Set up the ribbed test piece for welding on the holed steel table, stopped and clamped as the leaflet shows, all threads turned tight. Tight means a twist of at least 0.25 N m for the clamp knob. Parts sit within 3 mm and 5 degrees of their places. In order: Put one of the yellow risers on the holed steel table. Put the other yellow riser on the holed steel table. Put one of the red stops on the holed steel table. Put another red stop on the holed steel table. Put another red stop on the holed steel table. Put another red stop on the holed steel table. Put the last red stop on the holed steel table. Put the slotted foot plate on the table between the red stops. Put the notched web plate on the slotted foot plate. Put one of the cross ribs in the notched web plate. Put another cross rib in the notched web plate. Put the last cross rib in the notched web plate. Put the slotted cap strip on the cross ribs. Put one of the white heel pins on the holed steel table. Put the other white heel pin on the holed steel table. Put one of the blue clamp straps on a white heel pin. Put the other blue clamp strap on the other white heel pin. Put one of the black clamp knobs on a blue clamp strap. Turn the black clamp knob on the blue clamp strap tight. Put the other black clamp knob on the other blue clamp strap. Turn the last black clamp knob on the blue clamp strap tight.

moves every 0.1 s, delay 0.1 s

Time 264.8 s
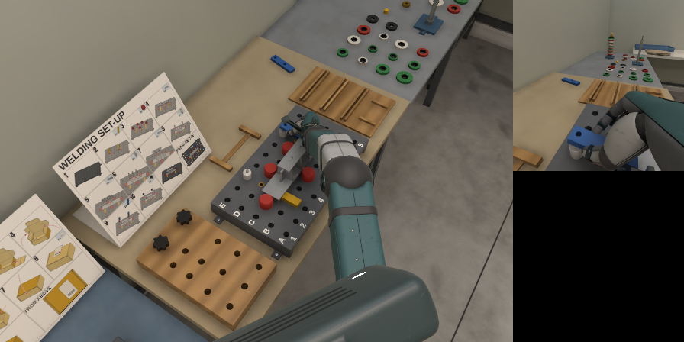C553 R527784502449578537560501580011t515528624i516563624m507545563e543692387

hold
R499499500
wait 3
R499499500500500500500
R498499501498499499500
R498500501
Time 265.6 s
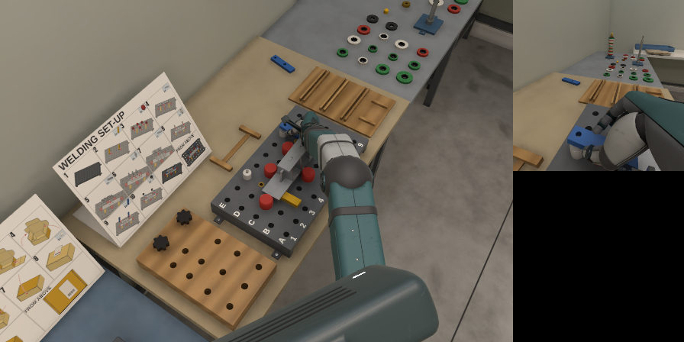C553 R527783502450579536559501581011t515528624i516563624m507545563e542692387

R498503501
R499506500
R499506500
R499506500
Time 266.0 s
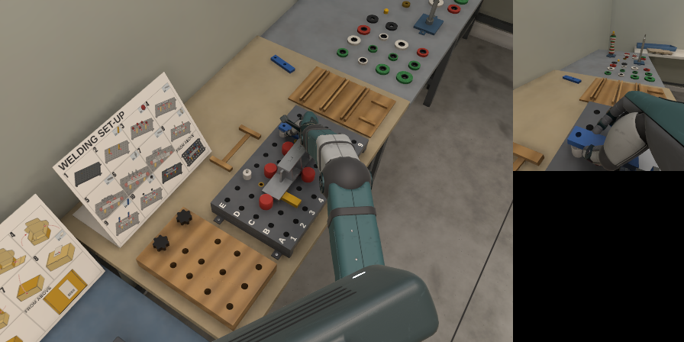C553 R526785502450579535559502581011t515528624i516563624m507545563e542694387

R499505500
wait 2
Rt502517495i502484494
Rt500503499i500497499
Rt500498500i500502500
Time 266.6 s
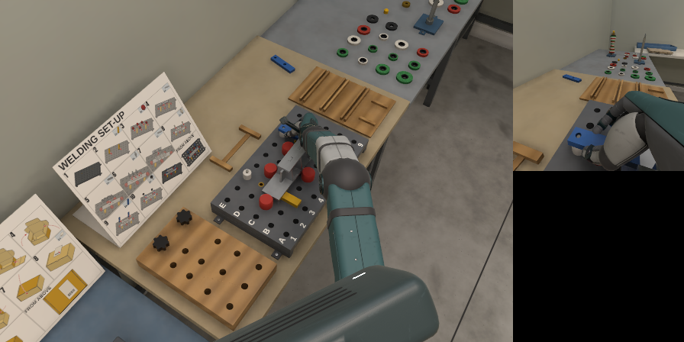C553 R526786502450579535559501581011t515528624i515563624m507545563e542695387

Rt500496500i500504500
Rt500494500i500505500m500500502
Ri500506501m500499506
Rt500498500i500504501m500498507
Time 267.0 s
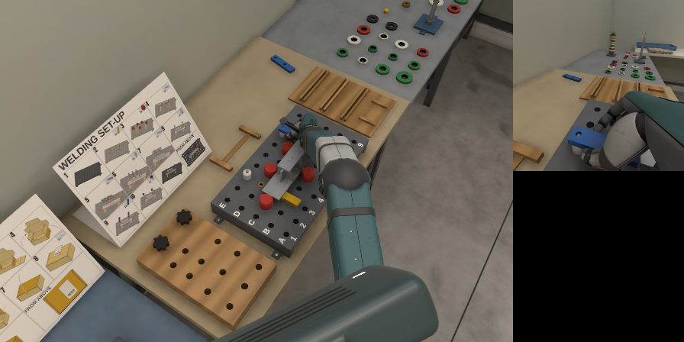C553 R526787502450579535559502581019t515522624i515569625m507544565e542695387

Rm500499507
R499497501m500500506
R497489503500499500500
R493480500500498499500t500491500i500509500
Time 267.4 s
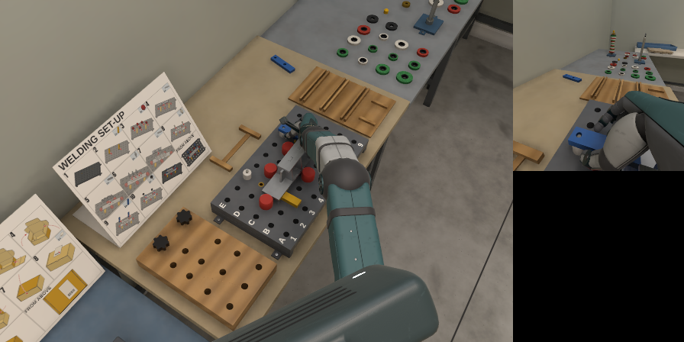C553 R526786502450579535559502581020t515522624i515571625m507543572e542695387

R487472491499496498500t500481500i500520500
R481471479497494496500
R474478469496491494500
R469487463495489493500
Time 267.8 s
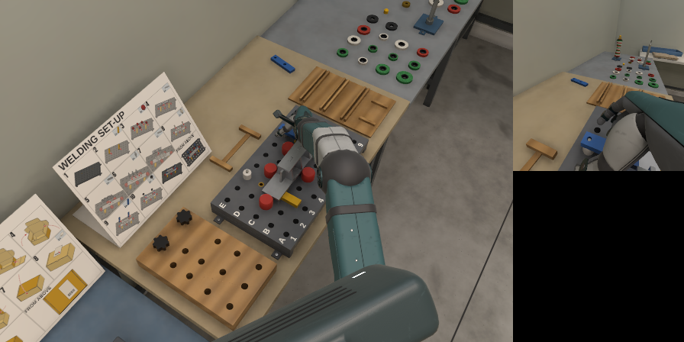C553 R518774495451582529552501586047t515505624i515590626m507544574e539681383

R465492460495487492500
R465492459496486492500
R465492459497485491500
R464491459497485491500
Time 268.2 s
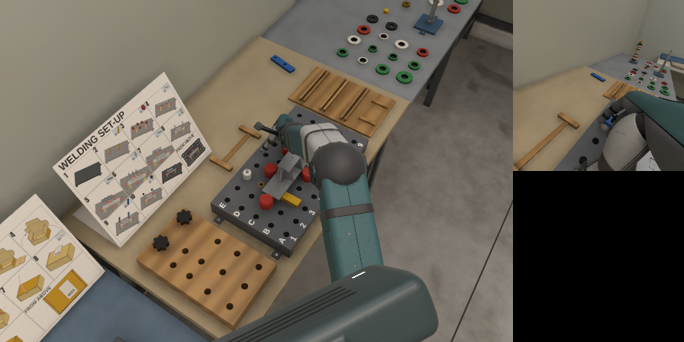C553 R505771478457589516535500594049t515503624i515591626m507544574e533669376

R464492459497484491500
R465492461497484492500
R468493464498485492500
R472494470498487494500
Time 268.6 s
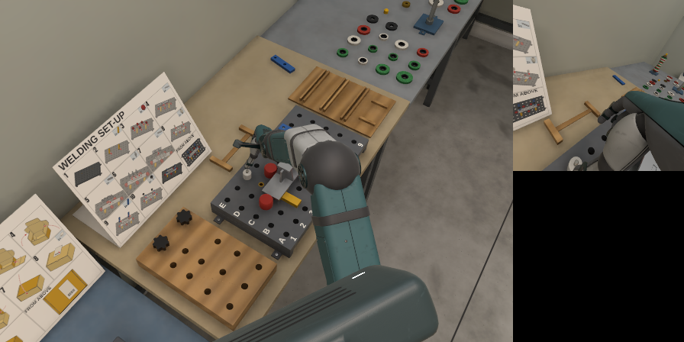C553 R492768462466594505514500599049t515503624i515591626m507544574e528660369

R479496477499490495500
R486497485499493497500
R492499492
hold
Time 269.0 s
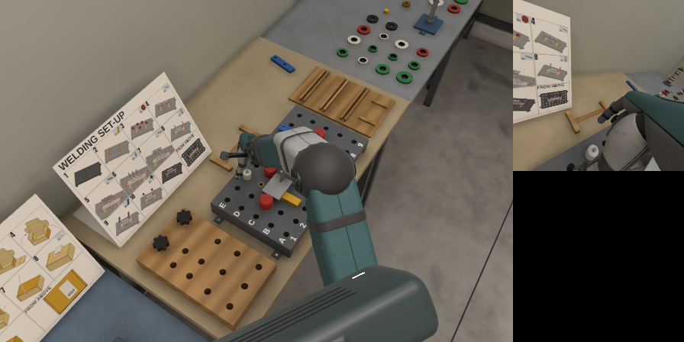C553 R486767455471596501504500600049t515503624i515591626m507544574e526657365

hold
hold
B500500498
B500500492
B500500480
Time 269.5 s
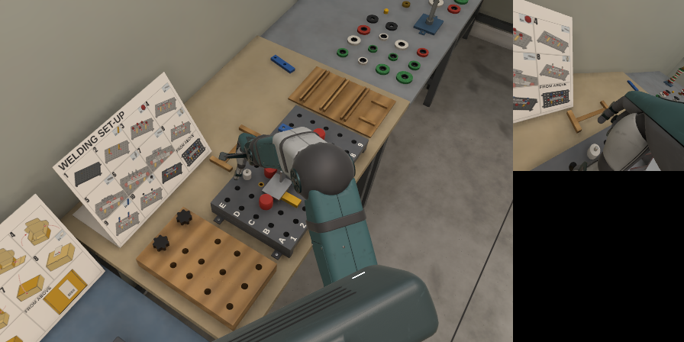C553 R487767455470596501504501600049t515503624i515591626m507544574e526657365

R501500501500500500500 B500500467
R502500501 B500500455
B500500445
R501499500 B500500436
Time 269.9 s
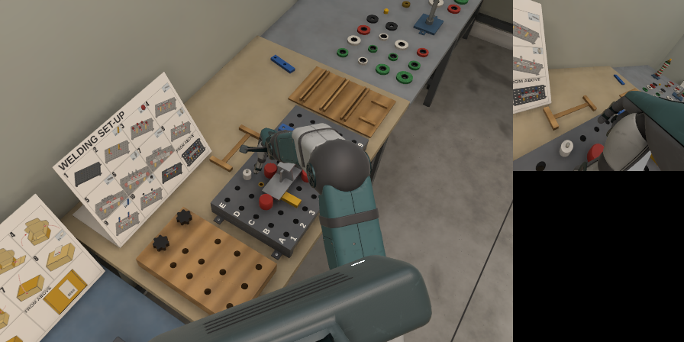C553 R508767462471596504516501599049t515503624i515591626m507544574e535657368

B500500429
R501500500 B500500424
B500500420
R501500500 B500500418
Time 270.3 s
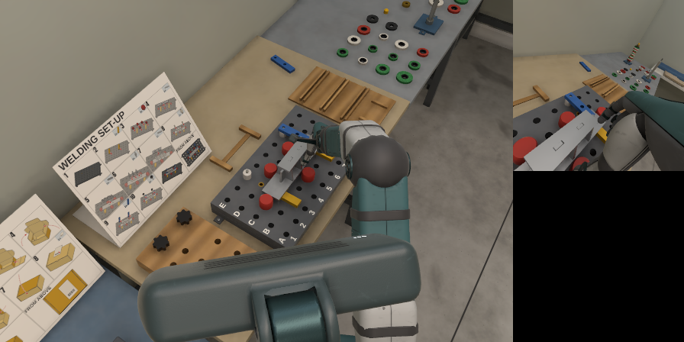C553 R540767467472596509534501594049t515503624i515591626m507544574e548657369

B500500417
B500500419
B500500423
B500500430
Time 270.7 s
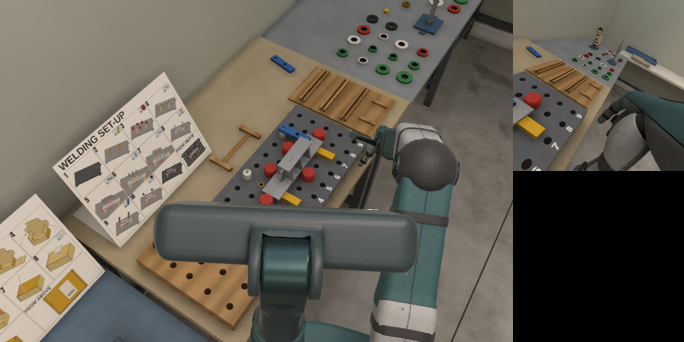C553 R587767463476596516557501582049t515503624i515591626m507544574e571657367

B500500437
B500500446
R499500500 B500500456
B500500468
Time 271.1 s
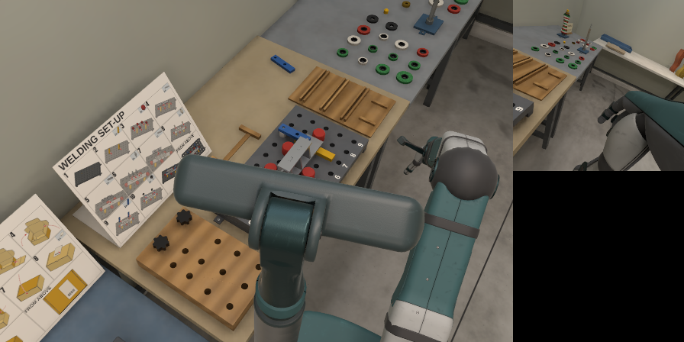C553 R614767455478596520570501572049t515503624i515591626m507544574e583657362

B500500480
R500500500
R499500500 B505500502
B512500509
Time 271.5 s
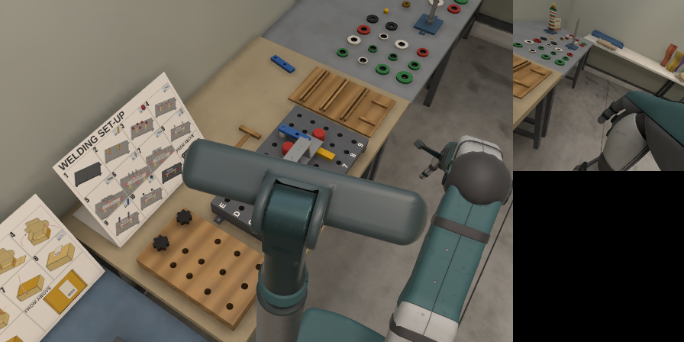C553 R620767453479596521572501569049t515503624i515591626m507544574e586657362

B521500514
B528501519
B536501524
R499500501 B543501528
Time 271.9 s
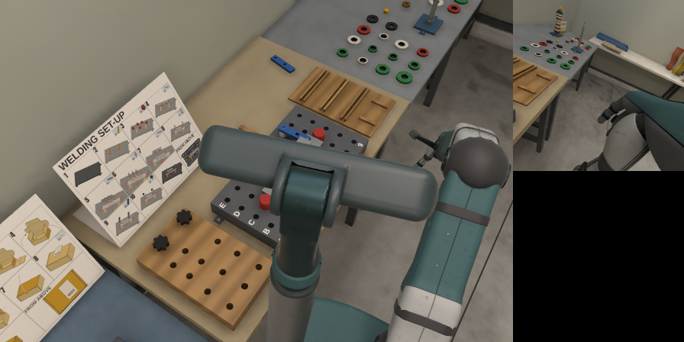C553 R616767466478596520568501573049t515503624i515591626m507544574e587657373

B551501531
B557502536
B562502540
B566503542
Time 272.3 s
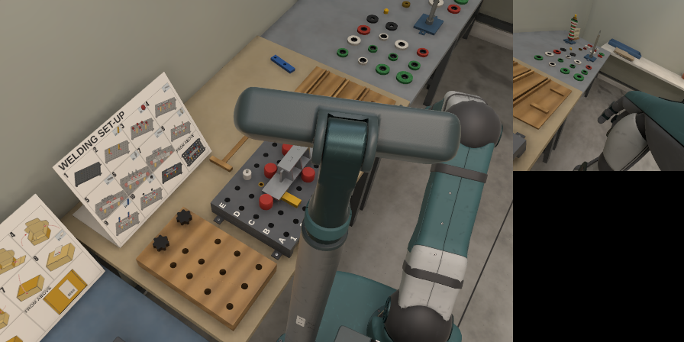C553 R610767492476595518561501579049t515503624i515591626m507544574e590657396

B570503544
B573503546
B574503546
R499500500 B575504548
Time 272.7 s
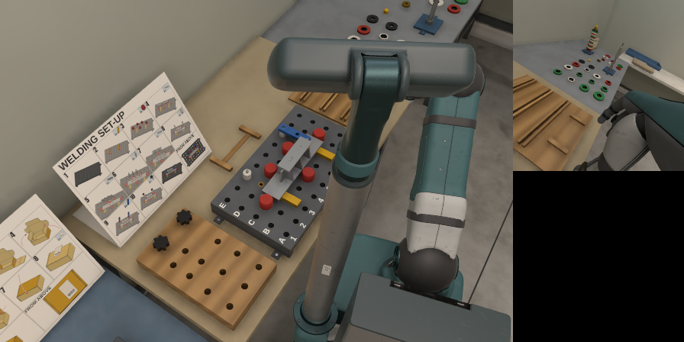C553 R597767524474596514550501587049t515503624i515591626m507544574e590657426

B575504548
B574503547
B572503544
B570503544
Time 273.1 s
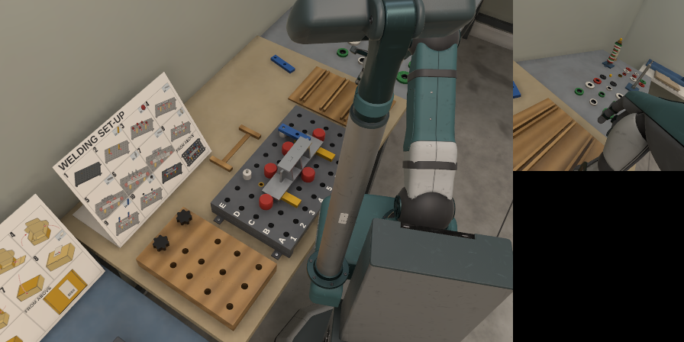C553 R579767555472595510537501593049t515503624i515591626m507544574e586657457

B566503542
B561503538
B555502534
B549502530
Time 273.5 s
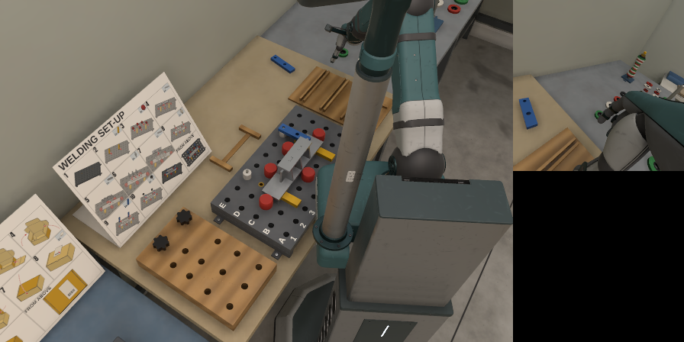C553 R561767579471596507526501596049t515503624i515591626m507544574e579657482

B542501526
B535501522
R501499499 B527501516
R502499499 B519501513
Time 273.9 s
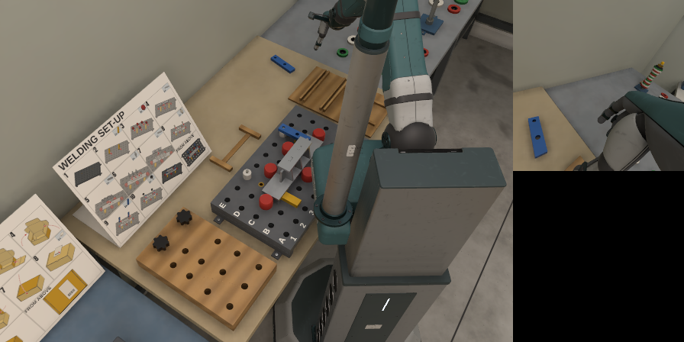C553 R550767591471596505520501598049t515503624i515591626m507544574e575657494

B511501506
hold
R500499499
hold
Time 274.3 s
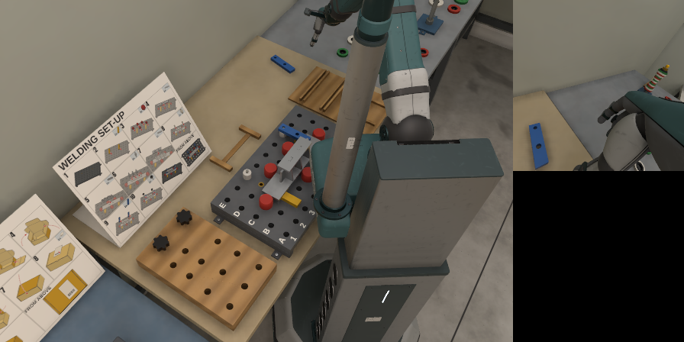C553 R548767594471596505519501598049t515503624i515591626m507544574e573657500

hold
hold
hold
hold
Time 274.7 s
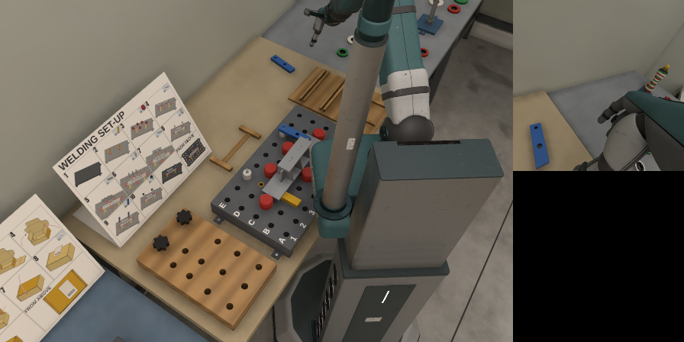C553 R548767594471596505519501598049t515503624i515591626m507544574e573657499

hold
hold
R490510503500497499500 B500500500
R480520506500494497500
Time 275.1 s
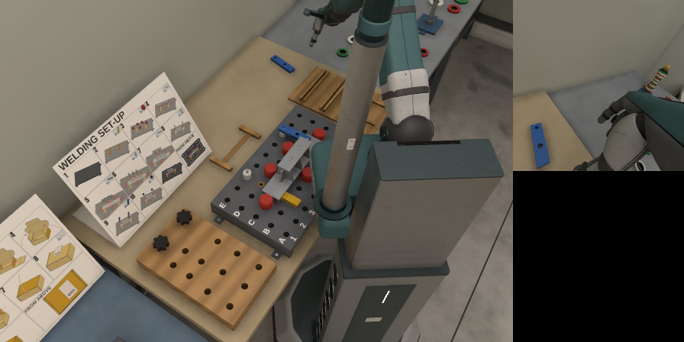C553 R547768594471596505518500598049t515503624i515591626m507544574e572658500

R472529509500491496500
R468532510500490496500
R466534510500490496500
R467534510500490496500
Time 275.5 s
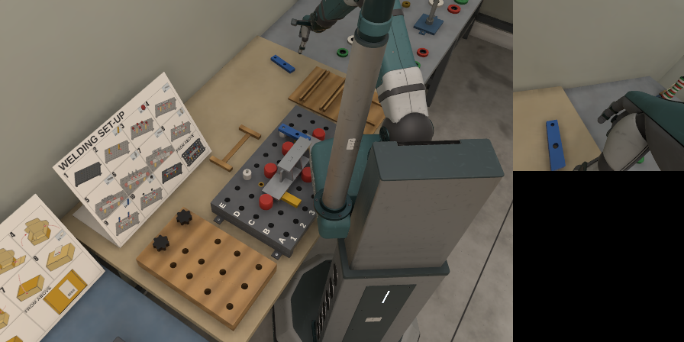C553 R534781598477597500504501600049t515503624i515591626m507544574e566670507

R469532509501491497500
R473528508501492497500
R482524505
R491520503501498499500
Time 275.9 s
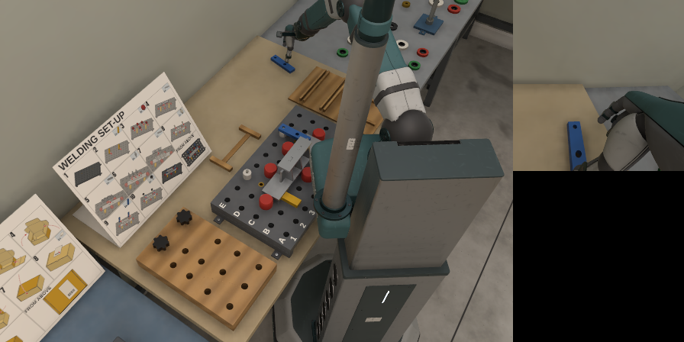C553 R524793602481598498493501600049t515503624i515591626m507544574e560683511

R496512501501499500500
R498505500
hold
hold
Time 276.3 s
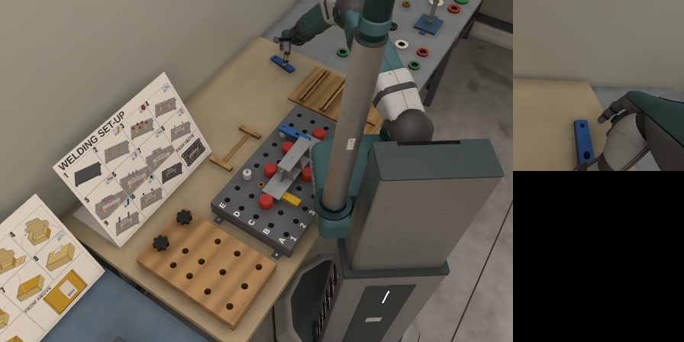C553 R523796602481598499492500600049t515503624i515591626m507544574e559686512

hold
hold
R501500500
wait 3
R501513499
R500524497
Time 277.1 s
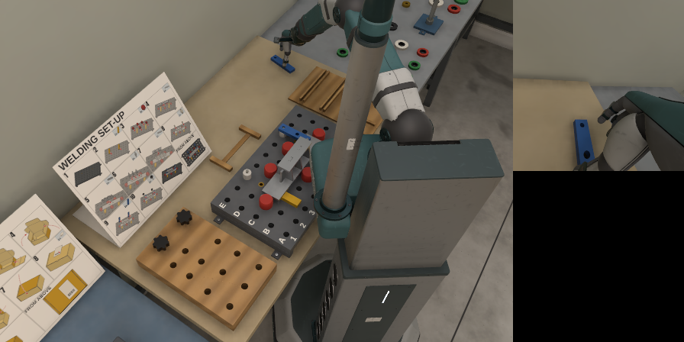C553 R523798602481598499492500600049t515503624i515591626m507544574e559687513

R494522492500498500500
R487511488500497500500
R484503484500497500500
R484501481500497500500i500499500
